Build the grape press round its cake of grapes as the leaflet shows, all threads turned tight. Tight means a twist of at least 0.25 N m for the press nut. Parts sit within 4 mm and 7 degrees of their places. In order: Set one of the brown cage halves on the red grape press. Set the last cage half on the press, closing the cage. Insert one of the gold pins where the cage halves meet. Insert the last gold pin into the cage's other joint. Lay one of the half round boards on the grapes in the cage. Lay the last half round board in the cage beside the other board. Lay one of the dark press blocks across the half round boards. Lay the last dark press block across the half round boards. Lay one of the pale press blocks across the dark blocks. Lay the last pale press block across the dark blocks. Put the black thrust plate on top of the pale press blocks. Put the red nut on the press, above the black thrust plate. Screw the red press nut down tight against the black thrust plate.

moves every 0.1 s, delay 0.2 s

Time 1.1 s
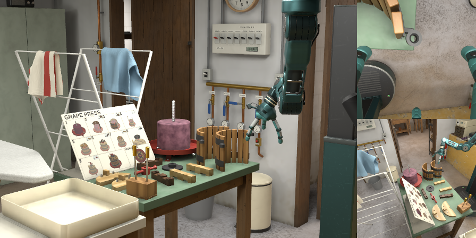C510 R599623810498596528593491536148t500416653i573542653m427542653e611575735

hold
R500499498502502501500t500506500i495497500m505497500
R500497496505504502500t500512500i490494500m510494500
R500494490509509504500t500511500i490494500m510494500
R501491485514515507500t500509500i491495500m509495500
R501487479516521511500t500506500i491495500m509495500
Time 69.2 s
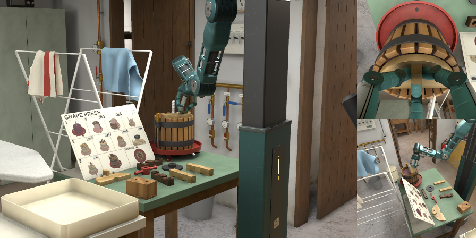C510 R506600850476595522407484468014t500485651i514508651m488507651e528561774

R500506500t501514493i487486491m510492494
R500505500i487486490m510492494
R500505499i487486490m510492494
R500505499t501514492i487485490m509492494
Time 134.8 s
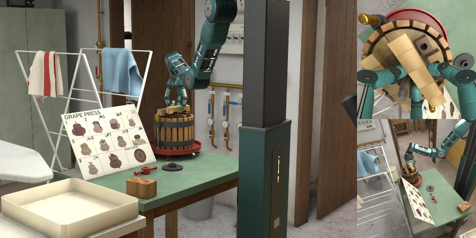C510 R499596857501600499477499403035t500476652i524514652m479512651e522555782

Rm509499497
R500501501499500499500m508499497
R499503501497499497500m508500497
R499504501496499495500m508500498
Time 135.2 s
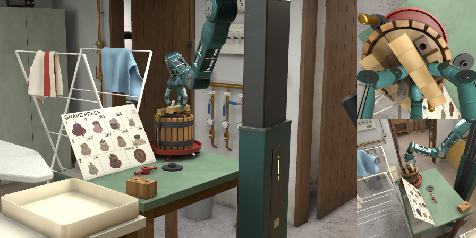C510 R499596856501600499477499403033t500477652i525514652m480512651e522555782

R499505501497499496500t501504498m508501498
R500504501i487493495m507501498
R500504500i487493495m508501498
R501504499t501504498i487493495m508501498
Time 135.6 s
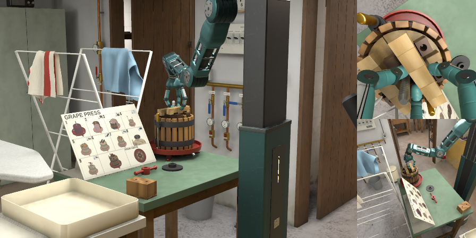C510 R499597857506600495478496402033t500477651i525514652m480511651e520553784

R500504499t500506498m507496497
R500504499
R500504500
R500504500t500505498i488493496
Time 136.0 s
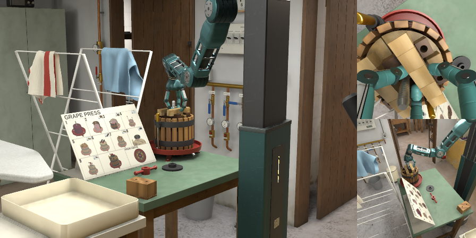C510 R499599857506600495478496402033t500478651i525514652m480511651e520553784

Rt500501499i492495497m503498498
Rt500494501i498499499m496502501
Rt500490502i502501500m492505502
Rt500490502m492505502
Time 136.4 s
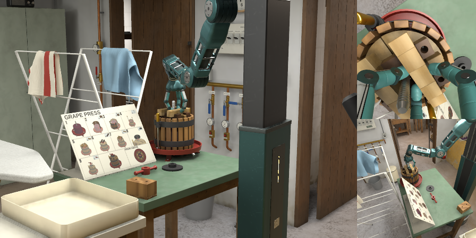C510 R499600857506600495478496402033t500478651i526515653m481511651e520553784

R500502500t500490502i502501500m492505502
Rt500492501m492504501
Rm493504501
Rt500495501i500500499m493504501
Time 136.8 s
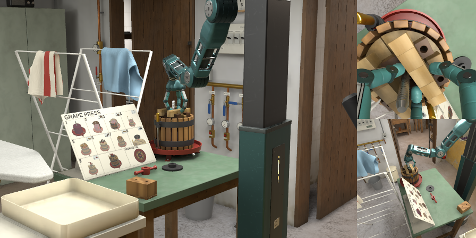C510 R499600857506600495478497402044t500470652i528516653m475514652e520553784

hold
Rm495503502
hold
Rt500497502m496502502
R499502500t500498502i500500501
R499500500
R500496500m497501501
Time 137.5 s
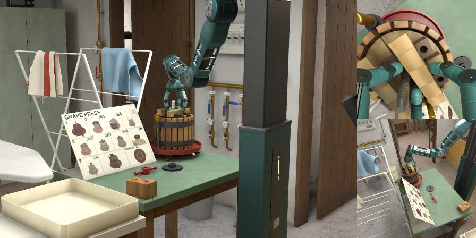C510 R499600857505600496478497402049t500466653i528516652m471517652e520553784

R502489499502500501500t500499500
R505482497506500503500t500501499m502499500
R509482489513499506500t500502499m503498499
R511486481519499510500t500502499
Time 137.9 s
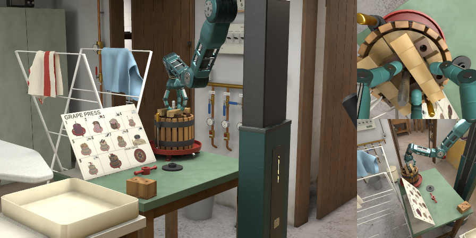C510 R499597856504600497478498402052t500465654i528516653m469518653e521554783

R510492472524498512500
R507497467527496512500
R503505461526495511500
R499513456523494509500
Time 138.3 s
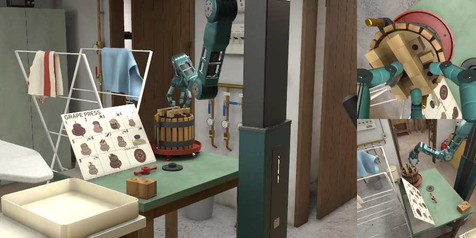C510 R503592849491596525479522405049t500467653i528516653m471517653e529564767

R494524453518492506500
R491533453512491503500
R487542457505491499500
R485547461498491496500
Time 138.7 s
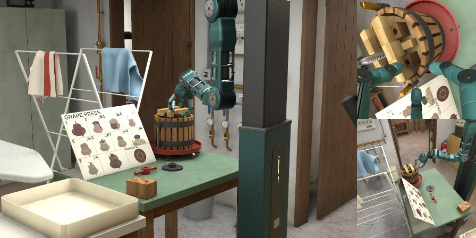C510 R502598832477583550484548414049t500467653i528516653m471517653e544570735

R485549464492490493500
R487548465488490491500
R491545463484489489500
R495541462480489487500
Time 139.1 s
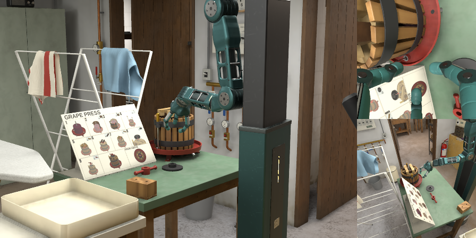C510 R496616816477587544499545411049t500467653i528516653m471517653e553568726

R497537465477490485500
R498534472476492484500
R498529483481495488500
R498525491488497492500
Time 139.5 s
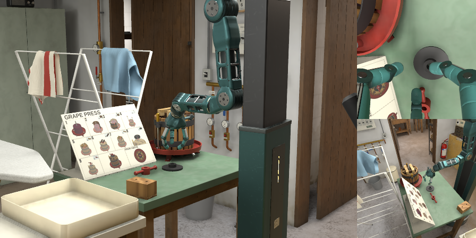C510 R495633801491598515518517403049t500467653i528516653m471517653e552569729

R499518496
R500510499498500499500
R501504500
hold
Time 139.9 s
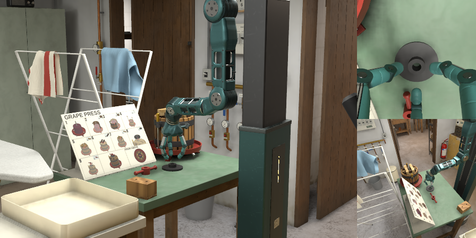C510 R494643797501600500523500403049t500467653i528516653m471517653e545570736

hold
hold
hold
R500504499
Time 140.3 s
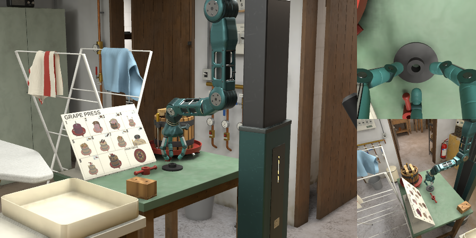C510 R494643797500600500522500402049t500467653i528516653m471517653e545570736

R500509499t500503500i497498500m503498500
R499517500t500509500i495497500m507496500
R499521500500499500500t500511500i495497500m510494500
R499518500t500505500i495497500m505497500
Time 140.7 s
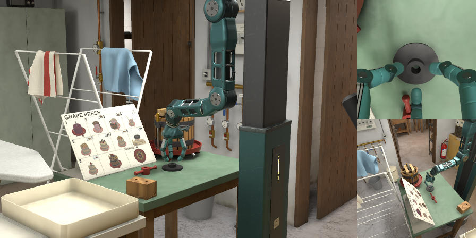C510 R494646796500600500522500402045t500469653i526515653m473516653e545570736

R500511500t500504500i495497500m504497500
Rt500505498i494496497m505497497
R500502499t500508497i491495496m509495496
R500501499t500508496i491495495m510494495
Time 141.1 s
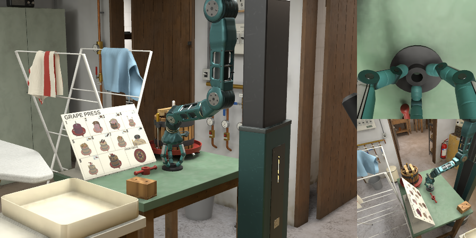C510 R494652797500600500523500403033t500476653i522513653m479512653e543570738

Rt500509496i490494495
Rt500509496m511493495
Rt500510496i488493495m512493494
Rt500511496i487493494m513492494
R500496500t500512495i486492493m514491493
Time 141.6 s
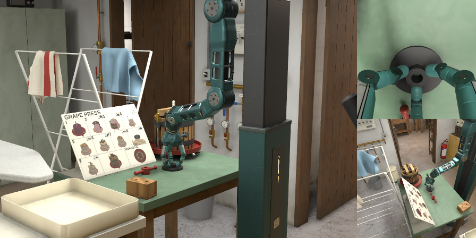C510 R494652796500600500523500403030t500477652i521512652m480512652e543570738

R500491501
R500480503500501500500t500513494i484491492m516490492
R500469505500502500500t500514494i483490492m517489492
R500456510500503501500t500515493i482489491m518489490
R500446516500505500500t500516493i481489490m519488490
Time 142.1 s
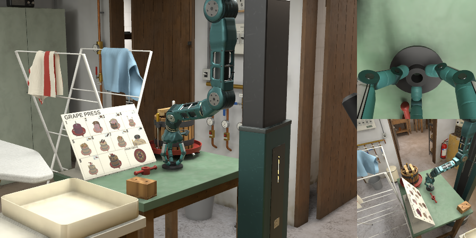C510 R494649797500600500523500403030t500477652i521512652m480512652e544570737

R500441520500506500500i480488490m520488489
R500441523500507500500t500517492i480488489m520487488
R501443525500508500500
R501444527500509499500
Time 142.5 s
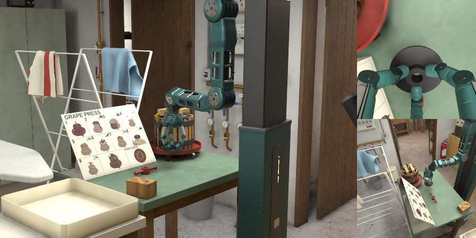C510 R494629802500600500516500401030t500478652i521512652m480511652e543570738

R501445528500509499500m520487488
R501446530501510500500m520487489
R501447533501511500500i480488489m520487489
R502450535501511500500m520487488
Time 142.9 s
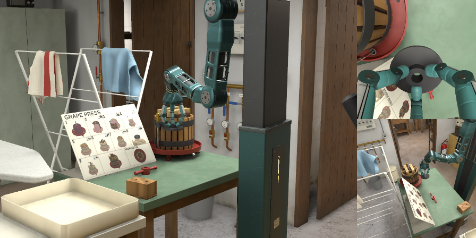C510 R495606813500600500505500400029t500478652i521512652m480511652e535569747

R501456541500512500500i480488489m520487488
R500463547500512500500i480488489m520487489
R499469552500513500500i480488489m520487489
R499475554500513499500i480488489m520487488
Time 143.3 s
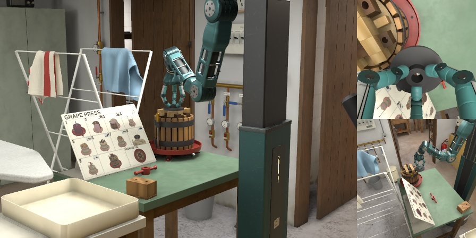C510 R495587827499600501489501401029t500478652i521512652m480511652e525564763

R500485552500513499500i480488489m520487488
R500494547500512500500i480488489m519486489
R500504535500509500500i480488489m519486489
R500508524501506500500i480488489m519486489
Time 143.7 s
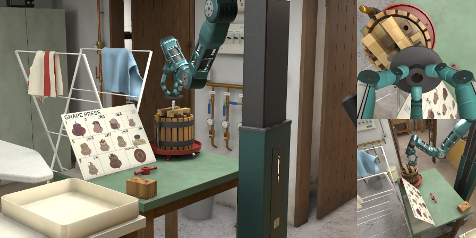C510 R495577849500600500471500404029t500478652i521512652m480511652e517553783

R500510511i480488489m519486488
R500507503i480488489m519486488
R500504499i480488489m519486489
R500500499i480488489m519486489
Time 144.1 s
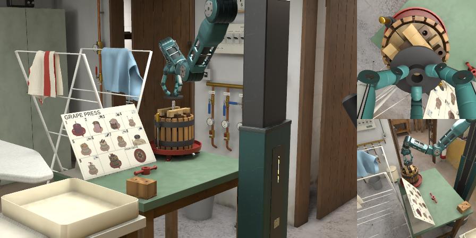C510 R495580860500600499462500408029t500478652i521512652m480511652e516547790

Ri480488489m519486489
Ri480488489m519486489
Ri480488489m519486489
R500500499500500501500i480488489m519486489
R500502499i480488489m519486489
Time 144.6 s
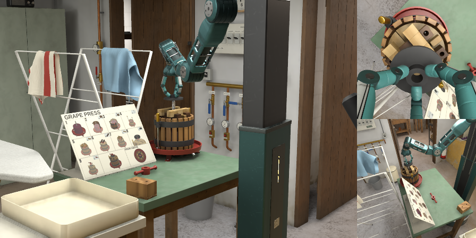C510 R495581860500600500462500408029t500478652i521512652m480511652e516548789

R501506500i480488489m519486489
R500509500i480488489m519486489
R500514500i480488489m519486489
R500517499i480487489m519486489
